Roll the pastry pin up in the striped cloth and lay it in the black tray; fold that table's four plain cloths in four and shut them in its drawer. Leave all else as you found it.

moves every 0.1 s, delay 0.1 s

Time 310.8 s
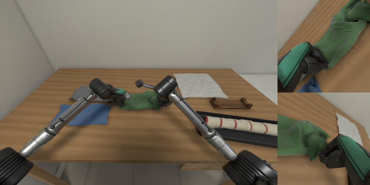C541 R530609352500600500537500593000t514543624i522552626m504550626r488551622l472552610e577594273 L478615359501600502468502405000t513458625i519448626m504451626r487453622l472451609e413588275 E500535

R504498499500494500500m500499499 L500498500500498500500
R504498499499494500500 L500498500500498500500
R503498499500495500500 L500498500500498500500
R503498500500495500500 L500498500500498500500
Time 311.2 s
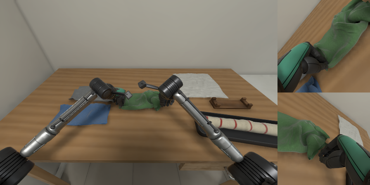C541 R532608352500600500529500596000t514543624i522552626m504550625r488551622l472552610e580594272 L478614359501600502471502404000t513458625i519448626m504451626r487453622l472451609e414588275 E500535

R504498500500495500500 L500498500500498500500
R504498500500495500500e509497499 L500498500500498500500
R503499500500495500500 L500498500
R503499501500495500500 L500497500500498500500
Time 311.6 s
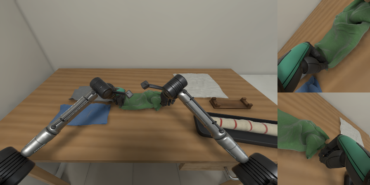C541 R533607352500600500522500598000t514543624i522552626m504550625r488551622l472552610e583593271 L478614359501600501474502404000t513458625i519448626m504451626r487453622l472451609e414588275 E500535

R503499501500495500500 L500497499500498500500
R503499501500494500500 L500498499500498500500
R504499501500494500500 L500498500500498500500
R504500502500495500500 L501498500
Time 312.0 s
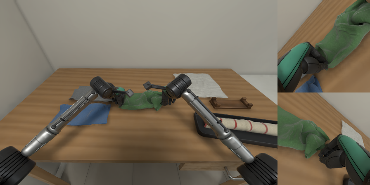C541 R535607352500600500514500599000t514543624i522552626m504550625r488551622l472552610e585592270 L478613359501600502476502403000t513458625i519448626m504451626r487453622l472451609e415588276 E500535

R503500502500495500500 L501498500500498500500
R503500502500495500500 L500498500
R503499502500495500500 L500498500500498500500
R503500502500495500500 L500498500500498500500
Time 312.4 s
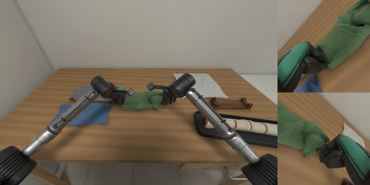C541 R536607353500600500507500600000t514543624i522552626m504550625r488551622l472552610e587591269 L478612359501600501479502402000t513458625i519448626m504451626r487453622l472451609e415588276 E500535

R503499502500495500500 L500498500500498500500
R503500502500495500500 L500498500
R503499502500495500500 L500498500500499500500
R503500501500496500500 L500498499500498500500
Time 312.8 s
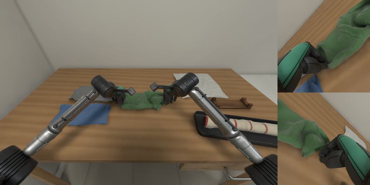C541 R537607354500600500499500600000t514543624i522552626m504550625r488551622l472552610e589591269 L478611359501600501481502402000t513458625i519447626m504451626r487453622l472451609e415588276 E500535

R502499501500497500500
R501500500500498501500 L500499500
R501500500500498501500
R500500500500499500500
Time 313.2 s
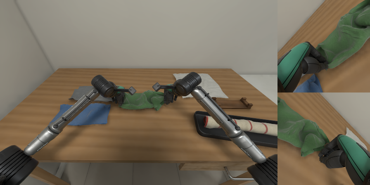C541 R538607354500600500495500600000t514543624i522552626m504550625r488551622l472552610e590590269 L478611359501600501483502402000t513458625i519447626m504451626r487453622l472451609e416588276 E500535

hold
hold
hold
R498499499500499500500t500500499i500500499m500501500r500502500l500502500
R496499499500498500500t500491501i501508501m500509501r500509501l500506500
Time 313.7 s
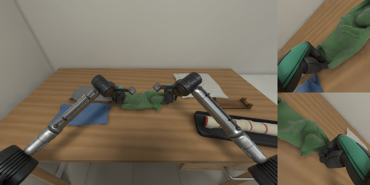C541 R538607354500600500494500600000t514543624i522552626m504550625r488551622l472552610e590590269 L478611359501600501482502402000t513458625i519447626m504451626r487453622l472451609e416588276 E500535

R493499498500498500500t500481501i501516502m500514501r500517501l499514500
R491499497500497500500t500480501i500519501m500517500r500518500l500514500
R488498496500496500500i499513499m500513500r500511499l500510500
R487499496500495500500i499505498r500505499l501509499
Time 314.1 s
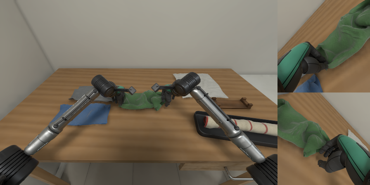C541 R535606354500600500490500600028t514525625i522569627m504566626r488568622l472567610e589590269 L478611359501600501482502402000t513458625i519447626m504451626r487453622l472451609e416588276 E500535

R486501496500495500500t501499500m500503500
R486504495500495500500r500501500
R488508495500495500500l500501500
R491512496500496500500
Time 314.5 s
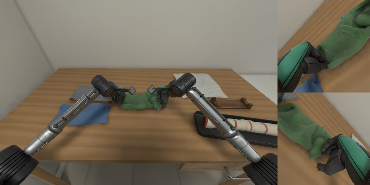C541 R529607352500600500483500599034t515522624i521571625m504571626r487571622l473574609e587591270 L478611359501600501482502402000t513458625i519447626m504451626r487453622l472451609e416588276 E500535

R495514498
R497514499
R499513499
R499511499
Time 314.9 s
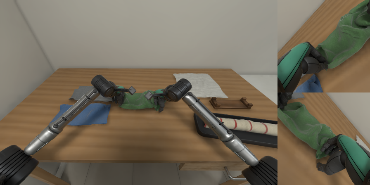C541 R527613351500600500481500598034t515522625i521571625m504571626r487571622l472573609e587593268 L478611359501600501482502402000t513458625i519447626m504451626r487453622l472451609e416588276 E500535

R500508500
R500505500
hold
R500501500
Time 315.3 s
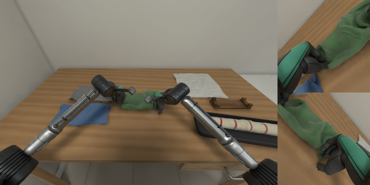C541 R527616351500600500481500598034t515522625i521572625m504571626r487571622l472573609e587594267 L478611359501600501482502402000t513458625i519447626m504451626r487453622l472451609e416588276 E500535

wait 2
Ri499499500
R500501499
hold
R501502500
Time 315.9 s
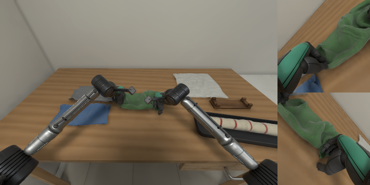C541 R527617351500600500481500598034t515522625i521571625m504571626r487571622l472573609e587594267 L478611359501600501482502402000t513458625i519447626m504451626r487453622l472451609e416588276 E500535

hold
R500501500
R500501500i501500500
R500502500m501500500
R500502500
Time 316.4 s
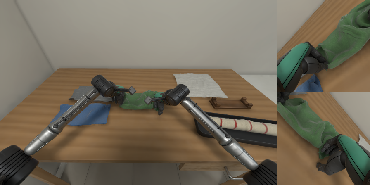C541 R527617351500600500481500598034t515522625i521571625m504571626r487571622l472573609e587594267 L478611359501600501482502402000t513458625i519447626m504451626r487453622l472451609e416588277 E500535

R500502500
hold
R500502499
Ri500501500m500501500
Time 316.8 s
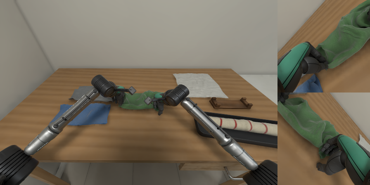C541 R527618351500600500481500598034t515522625i521571625m505571625r487571622l472573609e587594266 L478611359501600501482502402000t513458625i519447626m504451626r487453622l472451609e416588277 E500535

hold
R500502500m499501500
Ri499500500
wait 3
R500502500500500500500
hold
R501502500500500500500
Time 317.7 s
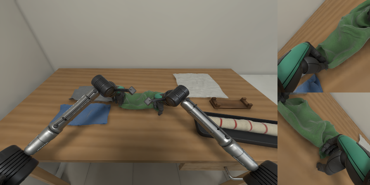C541 R527618351500600501481499598034t515522625i520571625m504571625r487571622l472573609e587594266 L478611359501600502482502402000t513458625i519447626m504451626r487453622l472451609e416588277 E500535

Ri501501500
hold
R500503500
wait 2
R500502500500500500500m501500501
Ri500501501
R500503500t500501500
R500503500500500500500m500501500
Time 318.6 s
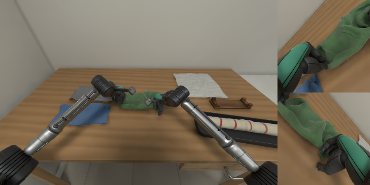C541 R527618351500600502481498598033t515522625i521570625m505570625r487571622l472573609e587594266 L478611359501600502482502402000t513458625i519447626m504451626r487453622l472451609e416588277 E500535

hold
hold
R500503500
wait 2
R500502500500500500500m499501500
Rt501501499i500502500
R500503500501500500500
hold
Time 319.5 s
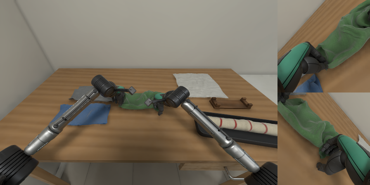C541 R527618351500600503481497598033t515523624i521571625m504571625r487571622l472573609e587594265 L478611359501600502482502402000t513458625i519447626m504451626r487453622l472451609e416588277 E500535

hold
R500502500t500500501
hold
Rt500499501m500500501
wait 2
Rm501500500
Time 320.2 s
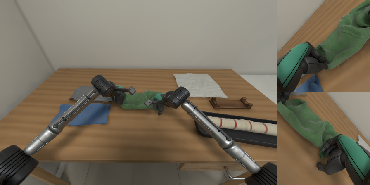C541 R527618351500600504481496598033t515524624i521572625m504571626r487571622l472573609e587594265 L478611359501600502482502402000t513458625i519447626m504451626r487453622l472451609e416588277 E500535

Rt500504500i500495500m500494500r500495500l500495500
hold
R500502500t500505500i500495500m500494500r500495500l500495500
Rt500505500i500495500m500494500r500495500l500495500 L500500500
Rt500505500i500495500m500494500r500495500l500495500
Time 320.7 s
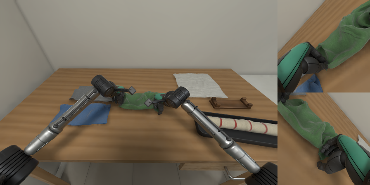C541 R527618351500600504481496598023t515527625i521566625m504564626r487565622l472567609e587594265 L478611359501600502482502402000t513458625i519447626m504451626r487453622l472451609e416588277 E500535

Rt500506500i500495500m500494500r500495500l500495500
R500501500t500506500i500495500m500493499r500495500l500495500
Rt500506500i500495500m500493499r500495500l500495500
Rt500506500i500494500m500494500r500495500l500495500
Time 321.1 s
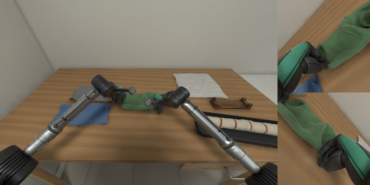C541 R527618351500600504481496598010t515533625i521559626m504557626r487558622l472561609e587594265 L478611359501600501482502402000t513458625i519447626m504451626r487453622l472451609e416588277 E500535

Rt500506500i500494500m500494500r500495500l500495500
R500502500t500507500i500494500m500494500r500495500l500495500
Rt500507499i500494499m500493499r500495500l500495500
Rt500508499i500493499r500495500l500495500
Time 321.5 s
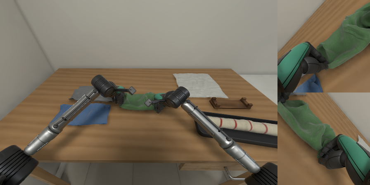C541 R527618351500600504481496598000t515538626i521553626m504551626r487552622l472554609e587594265 L478611359501600502482502402000t513458625i519447626m504451626r487453622l472451609e416588277 E500535

Rt500509499i500493498r500495500l500495500
Rt500509497i500496498
R501502499t502519493i499490497m501493497
Rt503527487i498487494m501490495
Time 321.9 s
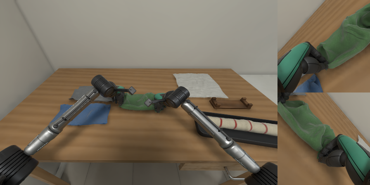C541 R527618351500600504480496598000t515542625i521550625m503550626r487547622l472549609e587594265 L478611359501600502482502402000t513458625i519447626m504451626r487453622l472451609e416588277 E500535

Rt503527487i498486494
hold
Rt505523489
hold
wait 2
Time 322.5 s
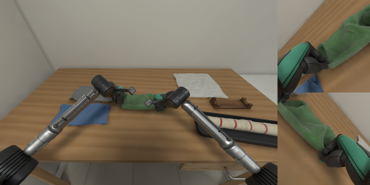C541 R527618351500600504481496598000t512547623i519552626m502547625r487547622l472549609e588594265 L478611359501600502482502402000t513458625i519447626m504451626r487453622l472451609e416588277 E500535

hold
hold
hold
R500502500
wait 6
R500501501
hold
hold
hold
R500500500
R501499500499500500500
R501497500498499500500
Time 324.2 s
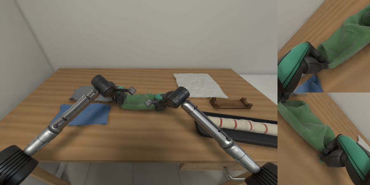C541 R527618351500600503481497598000t512547623i519552626m502547625r487547622l472549609e587594265 L478611359501600502482502402000t513458625i519447626m504451626r487453622l472451609e416588277 E500535

R501496500498499500500
R501494500498499500500
R501493500498499500500
R501492499499498500500
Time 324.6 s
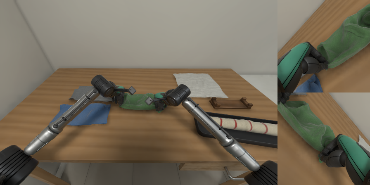C541 R527616351500600501479499598000t512547623i519552626m502547625r487547622l472549609e587593267 L478611359501600501482502402000t513458625i519447626m504451626r487453622l472451609e416588276 E500535

R502492498499497500500
R503492499500496500500
R503492499500496500500
R504493499500496500500
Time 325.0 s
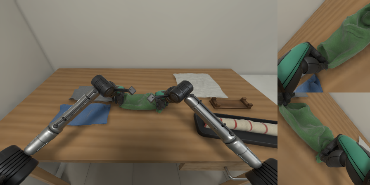C541 R528613350500600500475500597000t512547623i519552626m502547625r487547622l472549609e589592267 L478611359501600501482502402000t513458625i519447626m504451626r487453622l472451609e416588276 E500535

R504495499500497500500
R504496499500497500500t503499500i502497499m502503500r500504500l501503500
R503496499500496500500t502497500i503498499m501504500
R504497500500496500500t502496500i502498499r500503500l500503500
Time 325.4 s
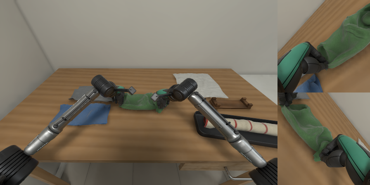C541 R530611350500600500470500595000t514545623i520553626m503548625r487549622l473551609e591591267 L478611359501600501482502402000t513458625i519447626m504451626r487453622l472451609e416588276 E500535

R504497500500497500500t501500499i501497499
R504498500500497500500t500502499m500501500
R503497499500497500500m500499500
R503498499500497500500
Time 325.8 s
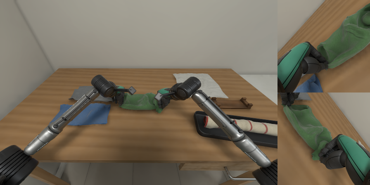C541 R531610350500600500465500594000t514543623i522552626m503551625r487551622l472553609e592590267 L478611359501600501482502402000t513458625i519447626m504451626r487453622l472451609e416588276 E500535

R503498500
R502499500500499500500
R502499500500499500500t501503499i499498499
Rm501499499
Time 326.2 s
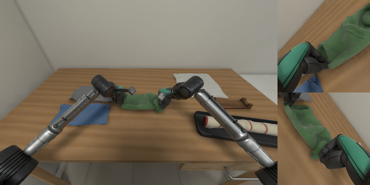C541 R532609350500600500463500593000t514543623i522552626m503550626r487551622l472553609e593590266 L478611359501600501482502402000t513458625i519447626m504451626r487453622l472451609e416588276 E500535

hold
hold
R494503499500501500500
R489506498500503500500
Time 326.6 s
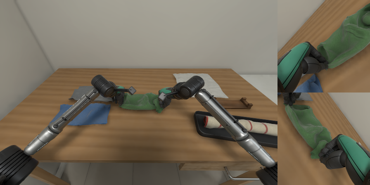C541 R532609350500600500462500593000t514543623i522552625m504550625r487551622l472553609e593590266 L478611359501600501482502402000t513458625i519447626m504451626r487453622l472451609e416588276 E500535

R490510498
R493511499500502500500
R496513500
R498513500i500498500
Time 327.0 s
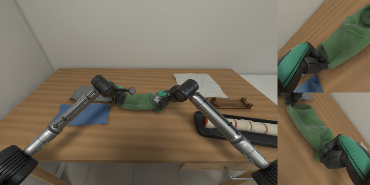C541 R528613349500600500465500594000t514543623i522552625m504550625r487551622l472553609e591592266 L478611359501600501482502402000t513458625i519447626m504451626r487453622l472451609e416588276 E500535

R500509499
Rt501507498i499494498m500494499r500496500l500496500
Rt502516494i498489496m500492498
Rt503524489i498485493m501490496
